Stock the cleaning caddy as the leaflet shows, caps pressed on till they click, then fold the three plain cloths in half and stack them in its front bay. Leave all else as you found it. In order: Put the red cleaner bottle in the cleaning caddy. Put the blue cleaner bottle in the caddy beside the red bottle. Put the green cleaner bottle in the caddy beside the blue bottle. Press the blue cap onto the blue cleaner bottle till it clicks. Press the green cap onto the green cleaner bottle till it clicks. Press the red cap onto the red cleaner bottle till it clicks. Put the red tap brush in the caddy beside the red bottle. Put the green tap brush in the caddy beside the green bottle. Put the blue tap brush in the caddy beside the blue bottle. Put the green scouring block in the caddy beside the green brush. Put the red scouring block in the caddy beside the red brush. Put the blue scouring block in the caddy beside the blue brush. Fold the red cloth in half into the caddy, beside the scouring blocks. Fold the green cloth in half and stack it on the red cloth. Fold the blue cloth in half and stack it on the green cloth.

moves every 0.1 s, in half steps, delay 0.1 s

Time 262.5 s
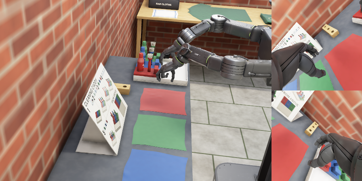C530 R551704674500600500401500512051t513508605i520571605m505572605r492534556l482533550e629654725 L544703624500600500599500488053t512493604i520429605m505428605r491466556l482467550e608648556

R504604499 L504602501e493548513
R504602499 L504604501e492550517
R502602498 L503604503
R502604500 L505606503
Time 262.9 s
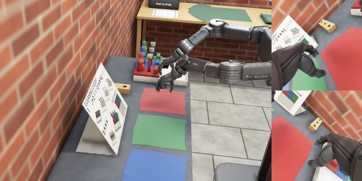C530 R551720674500600500401500512051t513508605i520571605m505572605r492534556l482533550e628661725 L544720624500600500599500488053t512493604i520429605m505428605r491466556l482467550e607655558

R502602500 L503604503
R502596500 L503598503500502500500
R502588498 L504588501
R504570499e494536478 L504570501
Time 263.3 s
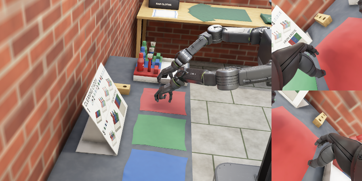C530 R550736674500600499401500512051t513508605i520571605m505572605r492534556l482533550e628670722 L544736625500600500599500488053t512493604i520429605m505428605r491466556l482467550e606664561

R504552499 L504552501
R504532501 L504532501
hold
hold
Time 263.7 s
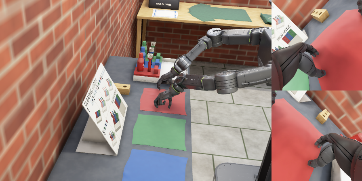C530 R551745674500600500401500512051t513508605i520571605m505572605r492534556l482533550e628674720 L545745625500600500599500487053t512493604i520429605m505428605r491466556l482467550e606670563

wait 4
R502496498 L502498498
hold
hold
hold
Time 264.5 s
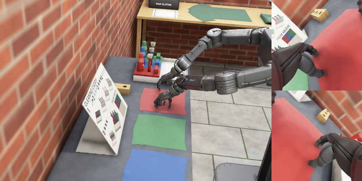C530 R551745674500600500401500512051t513508605i520571605m505572605r492534556l482533550e628675720 L545745625500600500599500487053t512493604i520429605m505428605r491466556l482467550e606671563

hold
R502500498
R502502498 L502502498
R502504500 L502504498
R502506500 L502506498
R502506500 L502508500
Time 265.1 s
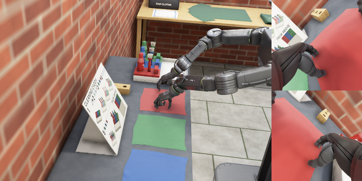C530 R551745674500600500401500512051t513508605i520571605m505572605r492534556l482533550e628675720 L545745625500600500599500487053t512493604i520429605m505428605r491466556l482467550e606671563

R502506498 L502508500
R502506498 L502508500
R502506500 L502506498
R502508500 L502506498
